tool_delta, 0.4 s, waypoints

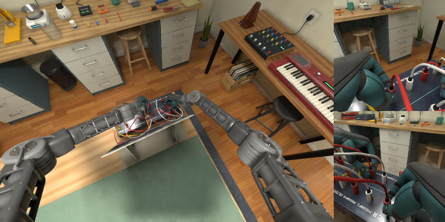R -1 764 376, -46 83 -30, -59 -4 81, 0, tips 13 36 124, 16 58 125, 7 45 62, -10 43 55. L -115 763 395, 49 86 11, 21 0 -98, 0, tips 15 -37 124, 17 -59 126, 7 -45 63, -10 -43 53. Base. Head 0 65. Camera 837, 0 91 42, 100 0 0

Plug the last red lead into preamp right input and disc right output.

R499500499500500500500t504524491i504476490m500500500r500501499 L496502504500501500499t504468484i505534482m500500500r499500503 B500500500 E501500
